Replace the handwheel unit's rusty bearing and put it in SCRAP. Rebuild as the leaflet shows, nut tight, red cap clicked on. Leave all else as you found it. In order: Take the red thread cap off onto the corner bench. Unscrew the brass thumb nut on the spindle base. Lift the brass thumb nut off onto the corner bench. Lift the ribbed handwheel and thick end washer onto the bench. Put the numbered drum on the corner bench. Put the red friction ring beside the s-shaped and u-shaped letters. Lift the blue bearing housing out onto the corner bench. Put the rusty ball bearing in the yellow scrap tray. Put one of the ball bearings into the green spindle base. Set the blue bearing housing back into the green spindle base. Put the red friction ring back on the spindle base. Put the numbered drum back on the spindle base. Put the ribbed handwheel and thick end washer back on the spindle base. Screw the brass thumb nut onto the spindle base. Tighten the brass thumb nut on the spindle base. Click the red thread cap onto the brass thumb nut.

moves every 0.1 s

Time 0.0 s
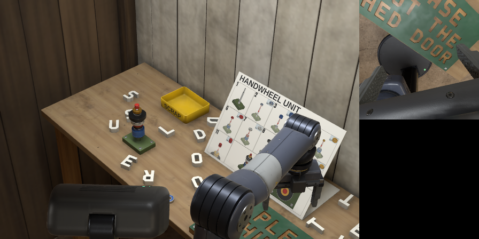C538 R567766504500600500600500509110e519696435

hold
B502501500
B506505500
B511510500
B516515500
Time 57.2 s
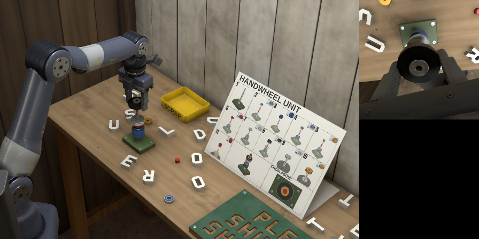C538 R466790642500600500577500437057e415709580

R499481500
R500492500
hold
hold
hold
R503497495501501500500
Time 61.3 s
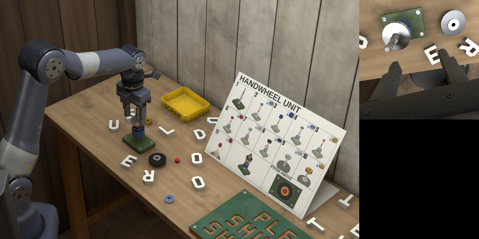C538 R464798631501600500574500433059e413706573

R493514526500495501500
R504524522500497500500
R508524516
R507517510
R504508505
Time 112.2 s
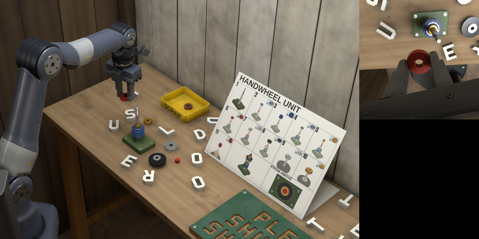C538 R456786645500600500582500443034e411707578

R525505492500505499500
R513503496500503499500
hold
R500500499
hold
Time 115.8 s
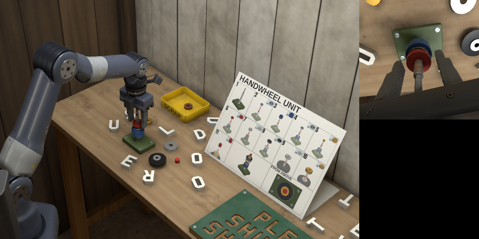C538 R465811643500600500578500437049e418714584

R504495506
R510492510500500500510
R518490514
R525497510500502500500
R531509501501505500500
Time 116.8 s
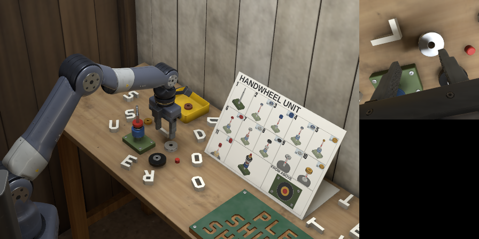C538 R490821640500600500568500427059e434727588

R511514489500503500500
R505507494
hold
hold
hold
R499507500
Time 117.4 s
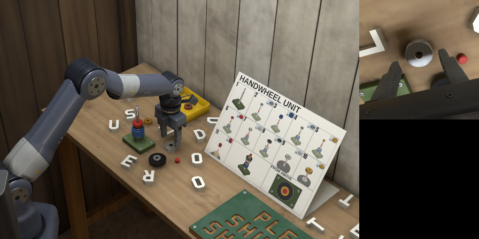C538 R493825637500600500566500425059e437729587

R500514500
R500517500
R500514499
R499508499
hold
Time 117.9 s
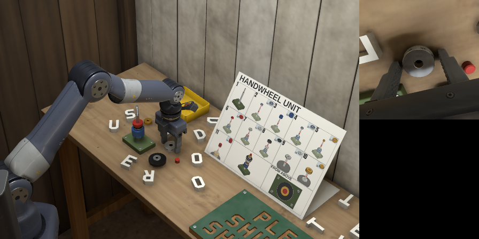C538 R493832637500600500566500425059e439732589

hold
hold
R499499500500501500460
R499499500500501500460
R500499499500500500460
R500500499500500500460
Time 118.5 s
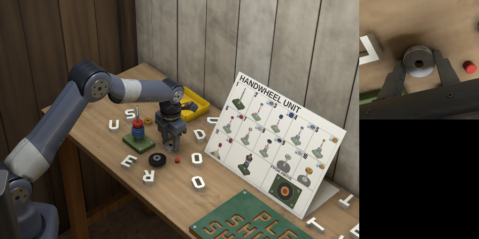C538 R493833638500600500566500425045e439732589

R499500499500500500490
R499500500500500500490
R499496500500500500490
R500489500
R499475499
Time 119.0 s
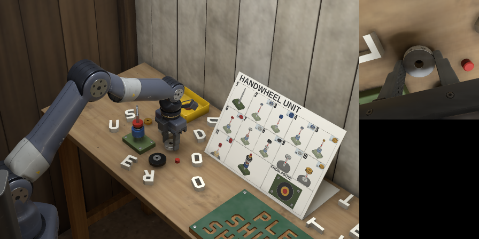C538 R493829638500600499566500425044e438731589

R498461499
R496451500501499500500
R494446501
R490445502500498500500
R486447502499498500500
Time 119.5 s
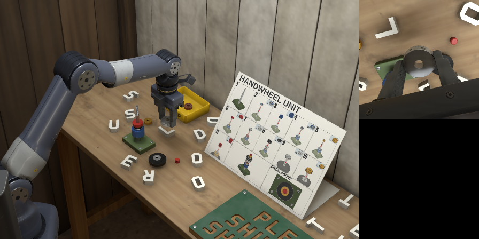C538 R490803638500600500567500426044e431721584

R479449504500496500500
R469455506500495500500
R461468507500494500500
R456484508500492500500
R460497507500492500500
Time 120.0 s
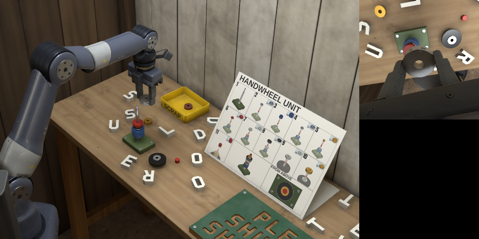C538 R471786642501600500575500434044e418711579

R472503505500495500500
R486504502500498501500
R495502500
hold
hold
R500506499
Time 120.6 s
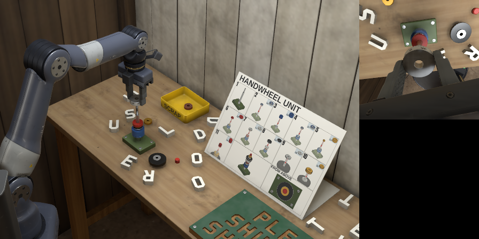C538 R465787643500600500577500437044e414709579

R500513500
R500520500
R499524499
R499523499
R500519499
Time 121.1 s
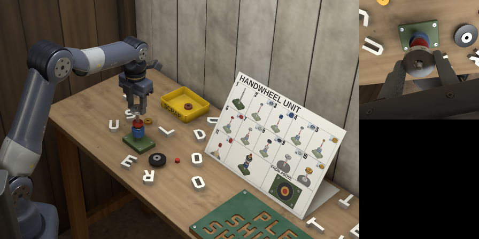C538 R465797643500600500577500437044e416711581

R500519499
R500520499
R500518500
R500512500
R500505500
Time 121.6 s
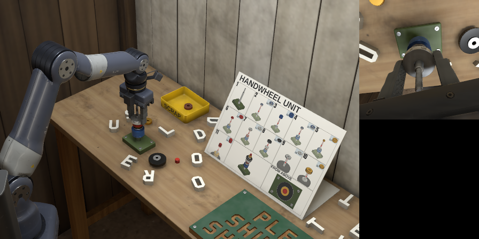C538 R465808643500600500577500437044e418713583

hold
hold
R500500500500500500515
hold
hold
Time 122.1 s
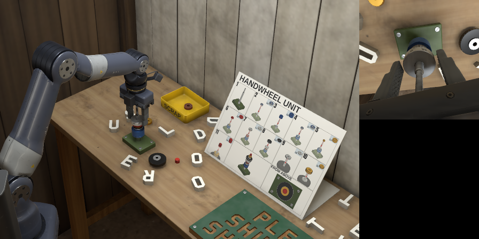C538 R466808643500600500577500437058e418713583

R499499499
R497497497
R494494493
R490489484500500500513
R486482474500501499500
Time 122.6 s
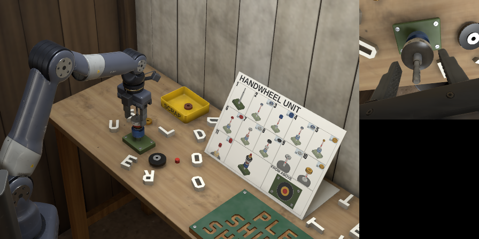C538 R463806640500600500577500437060e416710580

R492482468500503499500
R504488466500506500500
R519501469500508501500
R532513474500510501500
R537524479500510500500
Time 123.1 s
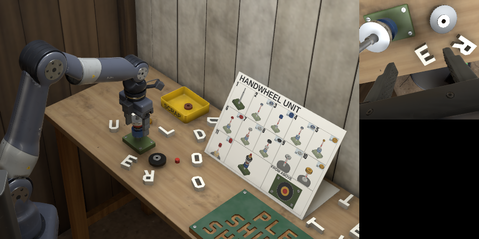C538 R466802625500600500571500429072e415706571

R536533485499508500500
R528537490499506500500
R519538494500504499500
R510530497
R504521498500501499500
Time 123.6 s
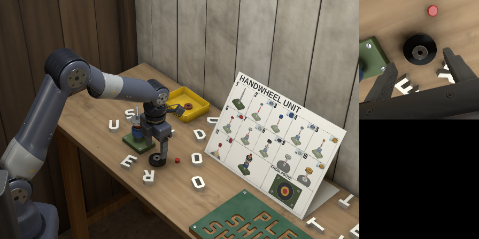C538 R482821618500600500562500421072e428714576

R501510499
R499504500
hold
hold
hold
R500507499
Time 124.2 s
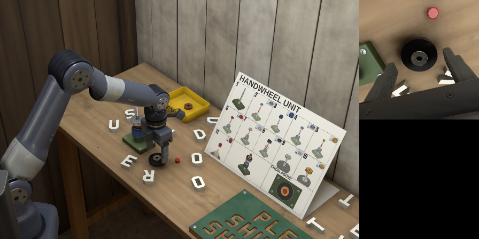C538 R482825618500600500561500421072e429715576

R500515499
R499518499
R499515500
R500508500
R500502500
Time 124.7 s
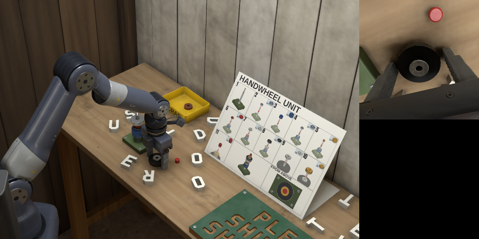C538 R482832618500600500561500421072e432719579

hold
hold
R499499499500500500460
R499499499500500500460
R500499500500500500460
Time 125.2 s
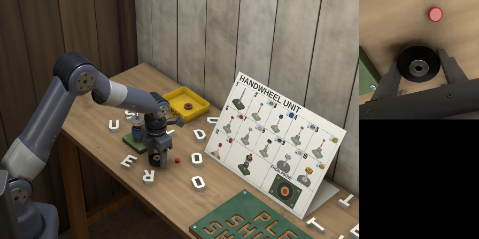C538 R482832618500600500561500421058e432719578

R500500500500500500460
R500500500500500500490
R499500499500500500490
R499496499500500500490
R499488500
R500475501
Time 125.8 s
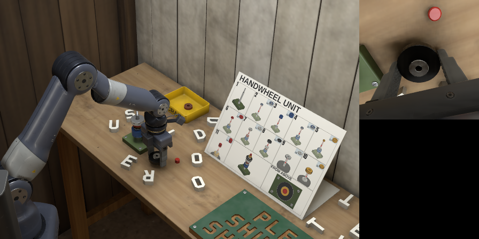C538 R482829618500600500561500421057e431718578

R499460501
R498450502500499500500
R496446505500498501500
R494446509500497501500
R491446513500496500500
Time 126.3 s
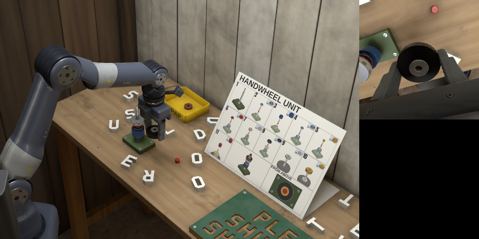C538 R481805621500600500563500423057e422709572

R486452519500495500500
R481458526500493500500
R477470533500491500500
R473485538500490500500
R476498534500491500500
